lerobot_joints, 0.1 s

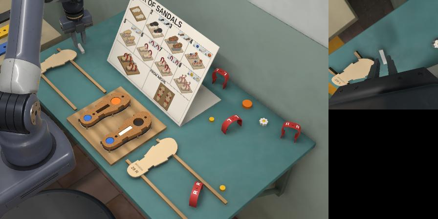R joints -40 53 72 0 55 -37, 469 343 39, 0 0 -100, 97 -23 0, 22. Torso joints 481. Base. Camera -179 -897 1176, 44 50 -75, 76 -65 0
{"j1.pos": -39.9, "j2.pos": 53.1, "j3.pos": 71.6, "j4.pos": -0.2, "j5.pos": 55.3, "j6.pos": -36.9, "grip.pos": 20, "t1.pos": 481.2, "forward.pos": 0.0, "left.pos": 0.0, "turn_left.pos": 0.0}

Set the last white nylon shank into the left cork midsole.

{"j1.pos": -40.0, "j2.pos": 53.4, "j3.pos": 71.5, "j4.pos": -0.2, "j5.pos": 55.0, "j6.pos": -36.9, "grip.pos": 20, "t1.pos": 481.2, "forward.pos": 0.1, "left.pos": 0.0, "turn_left.pos": 0.0}
